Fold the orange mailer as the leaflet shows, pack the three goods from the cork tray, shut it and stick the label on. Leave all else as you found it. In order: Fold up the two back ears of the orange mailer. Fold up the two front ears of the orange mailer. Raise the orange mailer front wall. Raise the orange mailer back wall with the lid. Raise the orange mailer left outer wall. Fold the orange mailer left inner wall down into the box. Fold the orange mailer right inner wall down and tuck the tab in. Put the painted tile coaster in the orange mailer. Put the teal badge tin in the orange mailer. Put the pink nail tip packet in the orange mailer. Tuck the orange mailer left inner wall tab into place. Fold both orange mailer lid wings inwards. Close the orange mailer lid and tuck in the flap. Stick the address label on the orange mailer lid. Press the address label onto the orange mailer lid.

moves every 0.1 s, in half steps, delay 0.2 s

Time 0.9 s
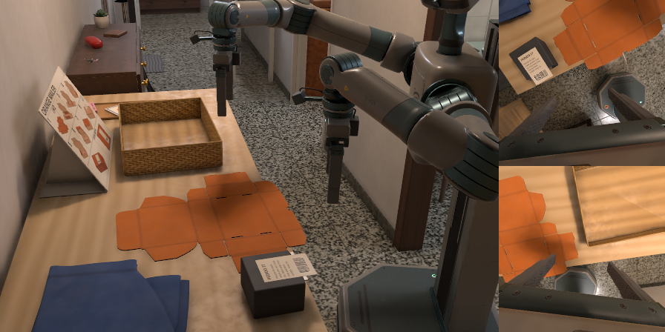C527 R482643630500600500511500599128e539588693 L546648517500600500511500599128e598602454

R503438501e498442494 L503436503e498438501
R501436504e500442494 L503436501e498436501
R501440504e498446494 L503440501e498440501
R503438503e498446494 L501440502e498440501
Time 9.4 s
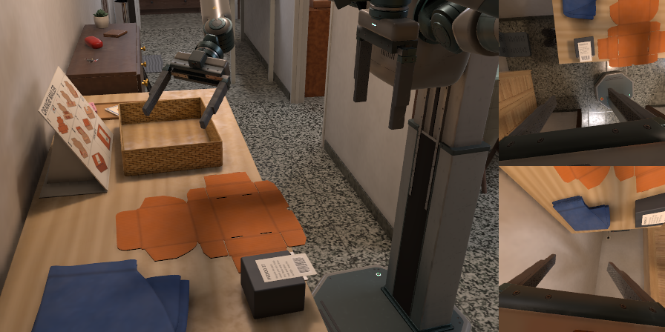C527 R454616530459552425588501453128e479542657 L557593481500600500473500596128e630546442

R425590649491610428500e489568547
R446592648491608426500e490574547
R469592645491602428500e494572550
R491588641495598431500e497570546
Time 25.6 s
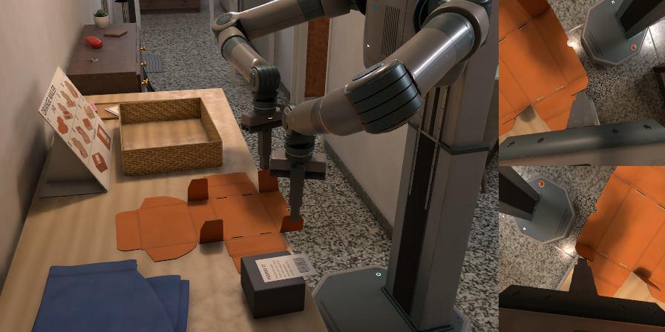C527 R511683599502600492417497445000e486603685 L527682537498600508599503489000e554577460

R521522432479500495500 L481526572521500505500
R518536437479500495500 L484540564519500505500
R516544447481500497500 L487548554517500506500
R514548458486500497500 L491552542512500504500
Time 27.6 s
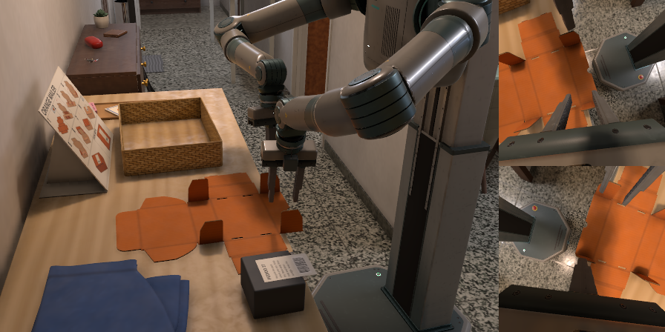C527 R518678597503599484406498466000e488606687 L520679553496597525599501511055e551581464

R530556510 L477548567505482491532
R511542502 L485562544502488495500
L492570524501492497511e484548530
L499566509
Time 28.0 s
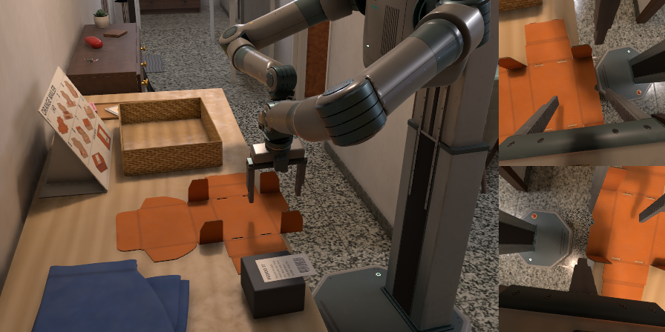C527 R525686599504598483403500476000e492614689 L516687565499596527597495522117e543589472

L501554504
L502544499501500502500
L502538499
L502528499
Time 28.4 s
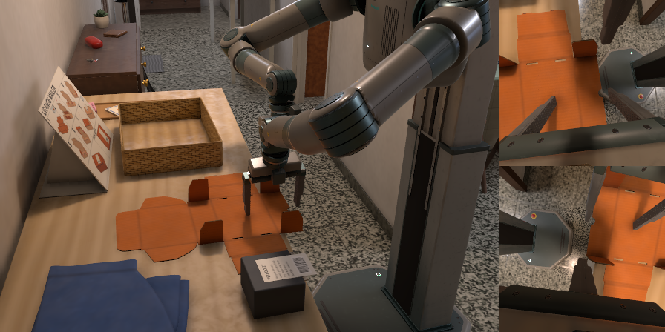C527 R525687599504598483403500476000e493614689 L515696566499596528597495524127e543595475

hold
hold
L504524499
hold
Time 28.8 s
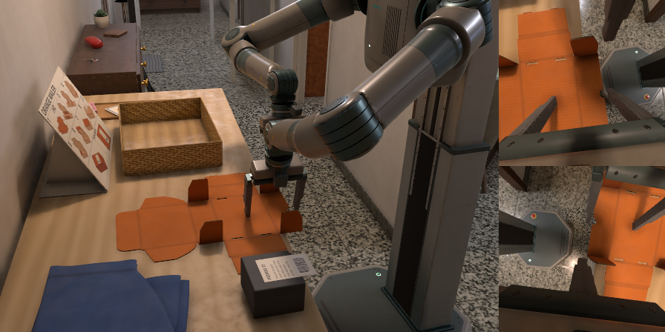C527 R525687599504598483403500476000e493614689 L515697566494596527597499524126e544597475

hold
hold
hold
R497500499
R496500500
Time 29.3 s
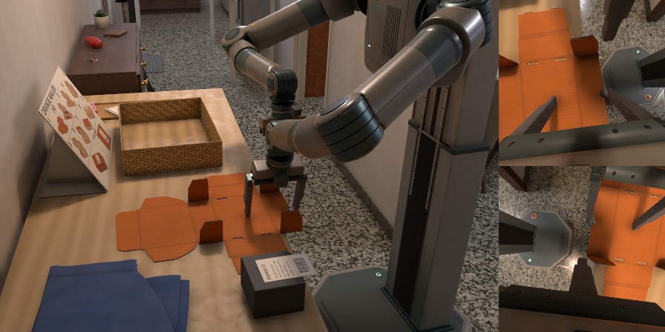C527 R525687599504598483403500476000e493614689 L515697566493596527597500524126e544597475

hold
hold
hold
R494498490
R488498479
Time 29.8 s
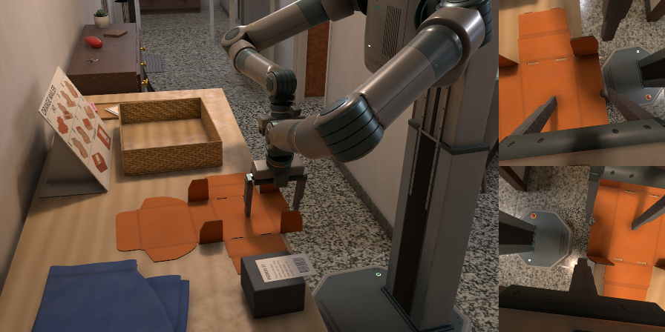C527 R525687599504598483403500476000e492614689 L515697566493596527597500524126e544597475

R483494479
R483490485
R480482493
R476476492 L504522500
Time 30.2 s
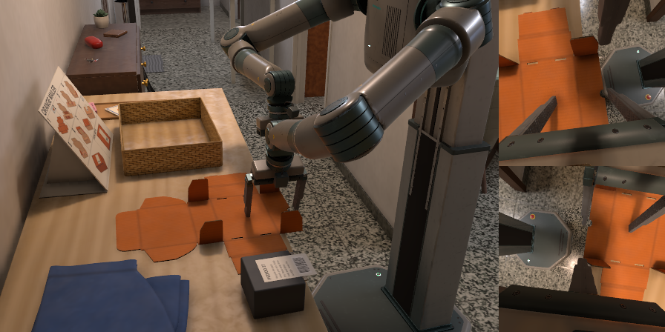C527 R522686596504598483403500476000e491614687 L515697566493596527597500524126e544597475

R467472492
R457472489
R448474488
R440480485
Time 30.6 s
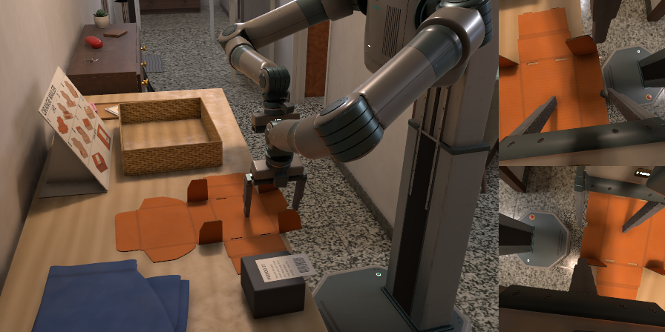C527 R517682595505598483403501476000e490610687 L514697566493596527597500525127e544597475

R436488484
R433498483
R436506484e491482493
R438514485
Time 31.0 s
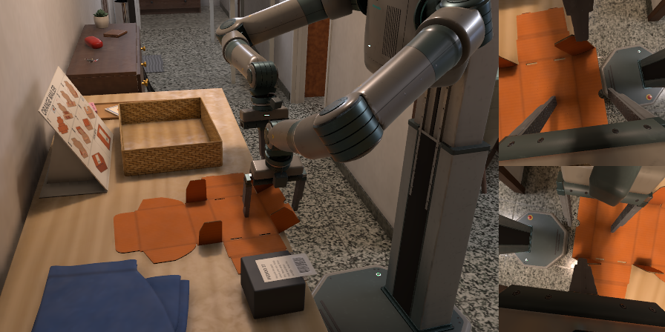C527 R508679592505598483403501476000e488606686 L514697566493596527597500525127e544597475

R444522488
R446528489
R449534490
R454536492 L511518500
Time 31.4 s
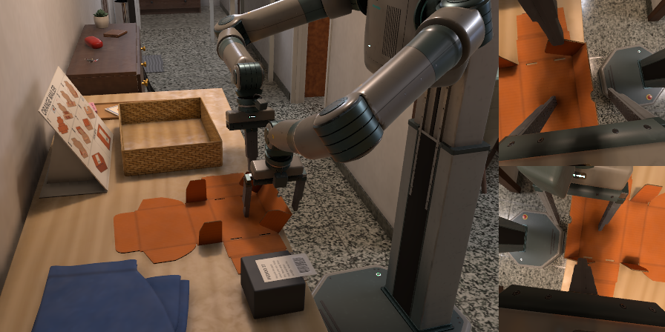C527 R500680590504598482403500476000e487604685 L514697566493596527597501525127e544597475

R473534498 L510504498
R494528502 L509488496504502488473
L494480491502502489500
L476476488501502491465
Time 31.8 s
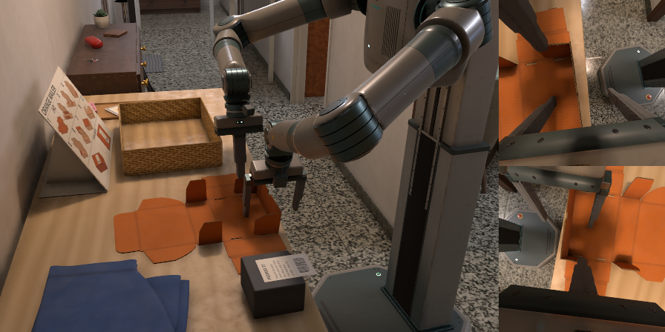C527 R493683589504598482403500477000e487604684 L514697566494596527597499524125e544597475

L449480486
L438490484
L443502486e481488516
L455510490e484496515
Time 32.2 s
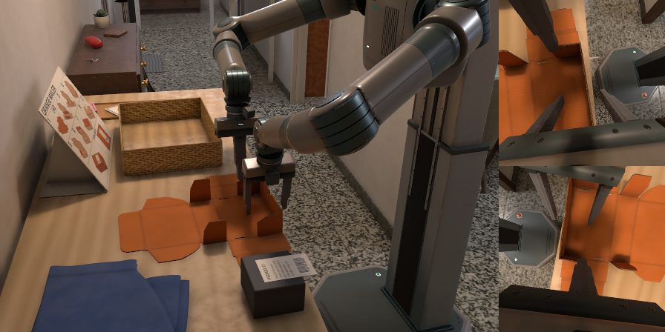C527 R494684589504598483403500477000e487605685 L508694563498596528597495523090e541593475

L474518493e490504513
L488522496
L495520498
R504504500 L499514498
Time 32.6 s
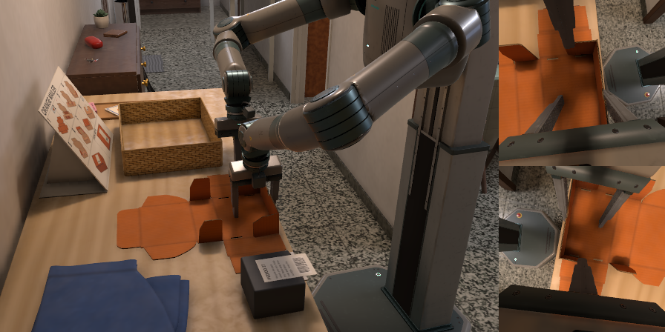C527 R494684589504598483403499477000e487605685 L502696562499596528597495523090e540593477

R497488497
R481470495 L500512500
R447460486 L499512503
R413460480 L500512504
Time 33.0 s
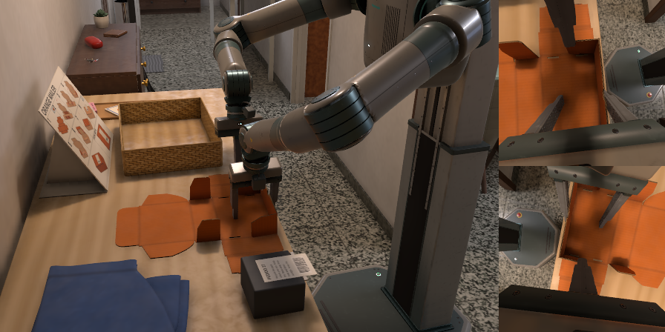C527 R493683589504598483403500476000e486604684 L502697562497596528597496523090e540593477

R387474475 L499512509
R374484474 L501512513
R367494473 L501512514
R369498472e487482445 L501512514
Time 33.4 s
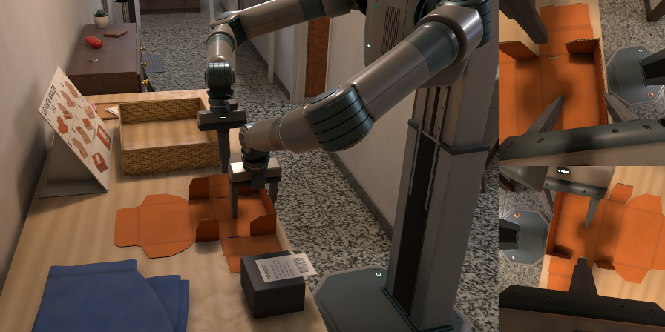C527 R477678586505598483403500476000e484599681 L501697562496596527597497524090e539593478

R376510473 L504518511
R390526477 L506524509
R426546486 L507526506
R459558494
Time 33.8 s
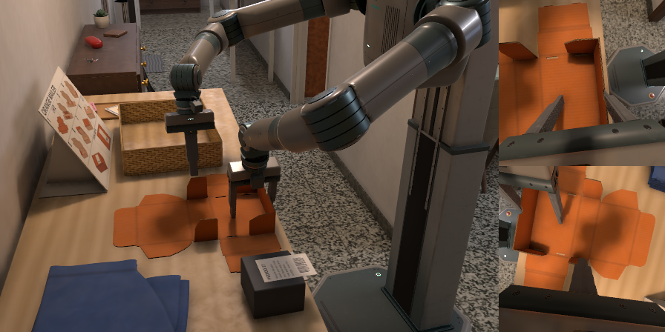C527 R457679582505598483403501476000e482597672 L501697563496596526597498524090e539594478

R487548499
R497530503
hold
hold
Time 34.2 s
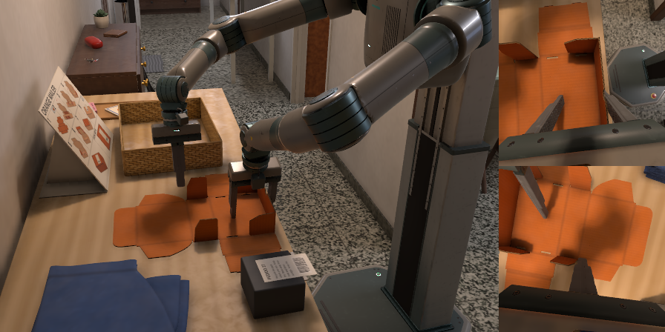C527 R452686581505598483403501476000e483601668 L501697563494596526597499524089e539594478

hold
hold
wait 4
R506500510500506500500
R511500517500508500500
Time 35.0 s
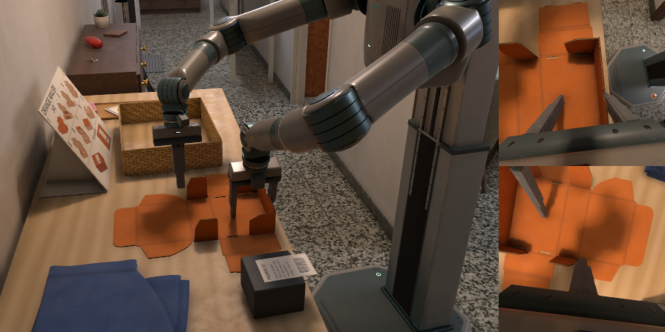C527 R452687581504598483403500476000e483601668 L501697563494596526597499524089e539594478

R515496518499508503500
R516490513500506504500
R518484508498502507500
R524478508498500507500
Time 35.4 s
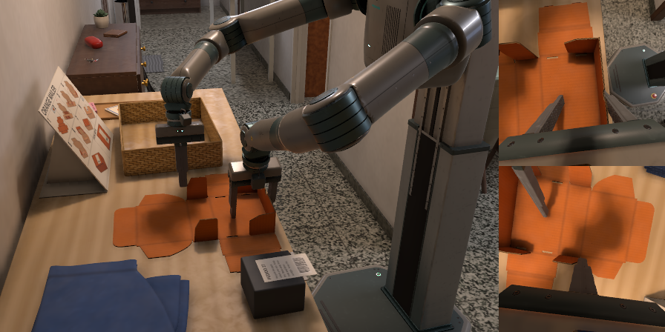C527 R454686583502598483402498480000e483601672 L501697563494596526597499524089e539594478

R534474510498500507500
R543472511498500505500e498486527
R552476512498500505500e499486530
R559480513498500505500
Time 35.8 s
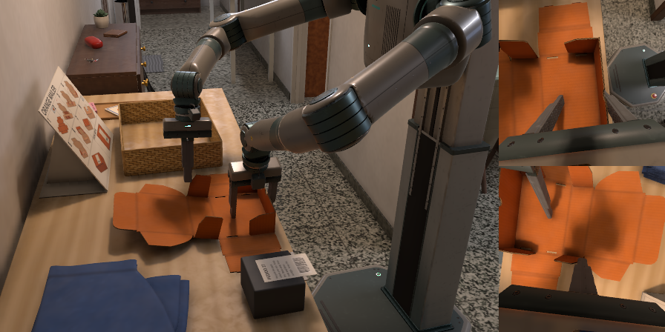C527 R459682584496598482402493481000e483600677 L501697563494596526597499524089e539594478

R564488516500500504500
R567496517500498504500
R564506516500498504500
R562512515500500504500
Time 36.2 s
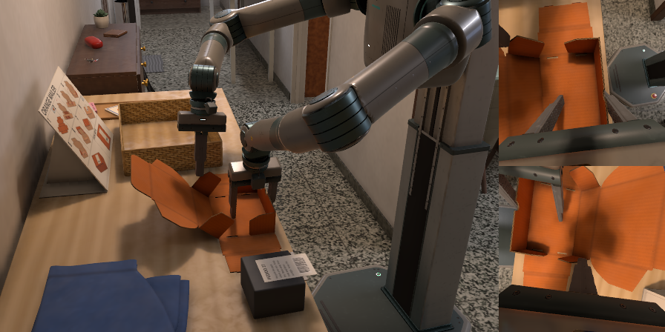C527 R467679586493598481402489481000e484599682 L501697563494596526597499524089e539594478

R557520514500500504500
R554524513500500504500
R550526513
R546524512501500502514
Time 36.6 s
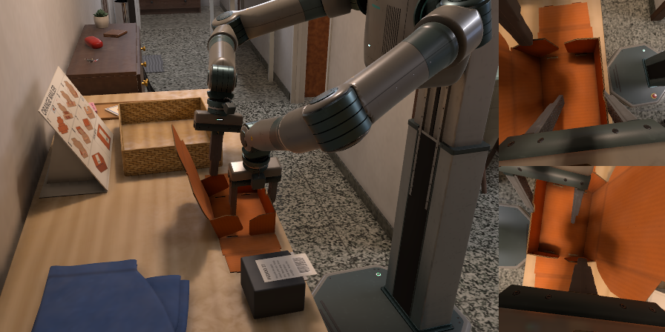C527 R477681588489597480403485481000e486601685 L501697563494596526597499524089e539594478

R541518512
R536512510500500500529
R529512508
R524514508
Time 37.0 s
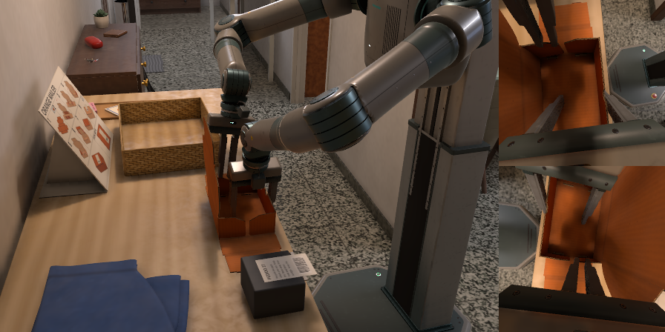C527 R484683589487597480403484481031e487604686 L501697563494596526597499524089e539594478

R517514506
R514518503
R513520495
R514520486 L509520505
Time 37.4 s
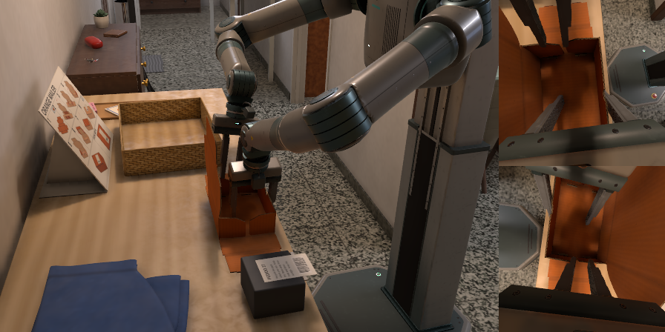C527 R485684589486597479403482482029e488605687 L501697563494596526597499524090e539594478

R513520484 L509504507503506497500
L511482506501510502500
L512460508
L511432506
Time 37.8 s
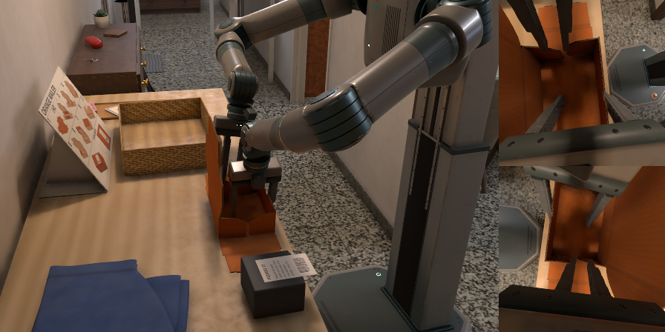C527 R486684587487597479403482481028e487606685 L501697563494596526597500522090e539594478

L510404505e497438482
L509390496501500497500e498424479
L509406473498488494500e509432473
L509436445494474491496
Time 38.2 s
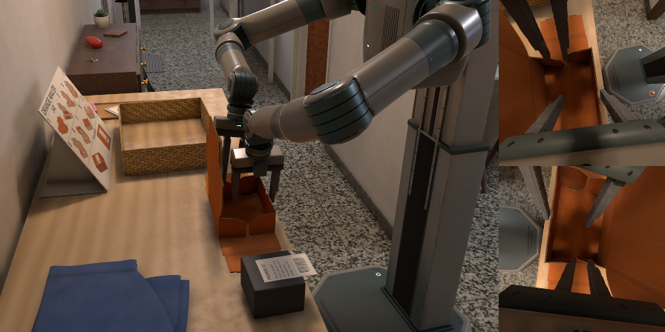C527 R486684587487597479403483481028e487606685 L502682564494596527598500520090e539586475

L510466421492462490500
L508484411491456488493
L507492407491454488500
L507496407489454489492
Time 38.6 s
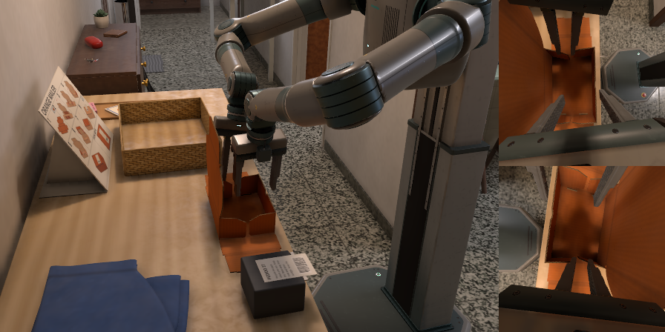C527 R486684587487597479403483481028e487606685 L503675552494597521592497540078e544579469

L508496406489454489500e539484468
L508496406489454487492e534482472
L508498406489454489500e535486474
L507500409489454489491e532488477
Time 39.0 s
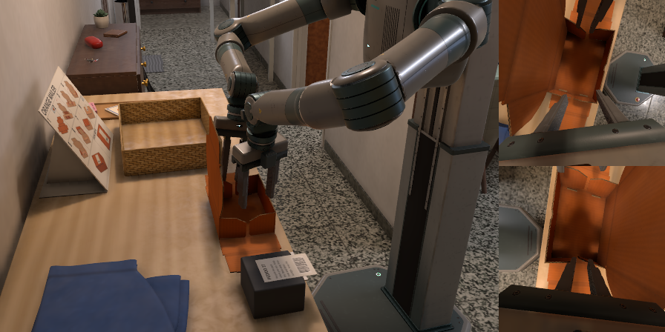C527 R486684587487597479403483481028e487606685 L504675538495599516580494560062e551576463

L506510416488454492500
L504518421486454492491
L504528428484454493500
L501530431483454496488
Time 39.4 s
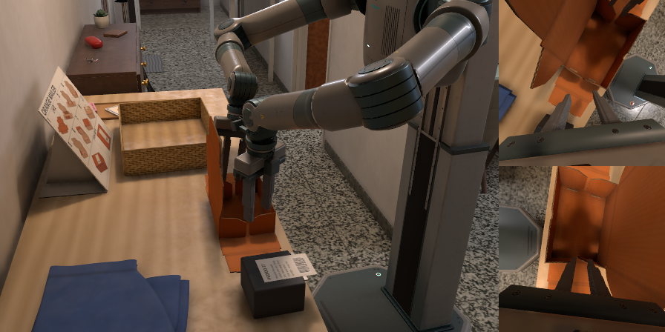C527 R486684587487597479403483481028e488606685 L504676524497600508562495579044e556575459

L502532433481454497500
L502532433481454497489
L502534433481454497500
L502534435484456498488e499514503
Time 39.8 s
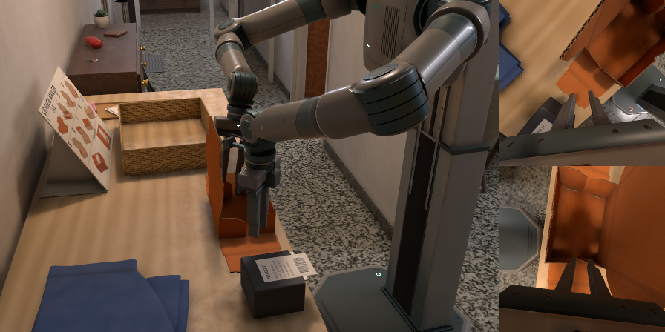C527 R486684586487597479403483481028e487606685 L504682511499600497536503593021e558577458

L505544440487464499500e501516502
L505552447491474499491
L507558458493486498500
L506556472
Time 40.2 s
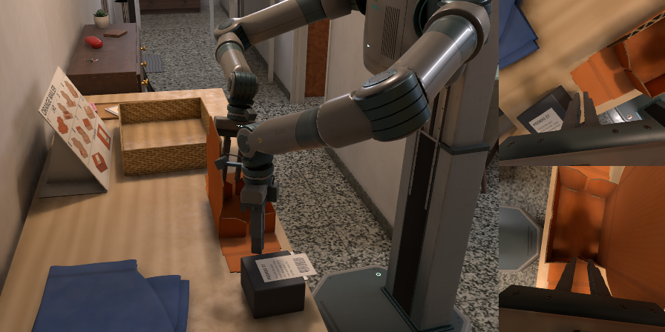C527 R486684586487597479403483481028e487606685 L504688502501600491518509598000e558580458

L504548483498498501500
L504538494
L502524499
hold
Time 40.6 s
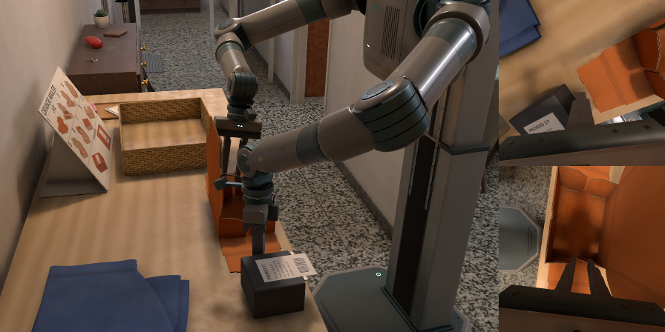C527 R486684586487597479403483481028e487606685 L505697498502599490515510598000e559585459

hold
hold
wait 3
L498500507507500502500
L498498511514500503500
